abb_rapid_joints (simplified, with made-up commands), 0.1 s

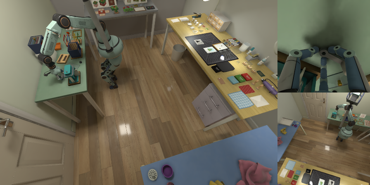R joints -46 49 70 -9 54 135, 412 452 834, 1 0 -100, 11 -99 0, 29, tips 0 -24 146, 20 11 146, -18 10 145. Torso joints 237. Base. Camera -240 1318 1760, -10 -50 -86, -98 18 1
MoveAbsJ [-46.0,49.3,70.2,-8.9,53.8,134.6], v10, fine, tool0;
g_MoveTo 29.0;
Set_thumb [0.0,-24.0,145.6];
Set_index [19.9,11.0,145.8];
Set_middle [-18.1,10.2,145.5];
Set_torso [237.0];
Set_base [0.0,0.0,0.0];

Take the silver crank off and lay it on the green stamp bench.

MoveAbsJ [-46.1,48.8,70.3,-8.8,54.2,134.6], v20, fine, tool0;
g_MoveTo 48.0;
Set_thumb [0.0,-37.0,146.6];
Set_index [31.9,18.0,146.8];
Set_middle [-31.1,17.2,146.5];
Set_base [0.1,0.0,0.0];
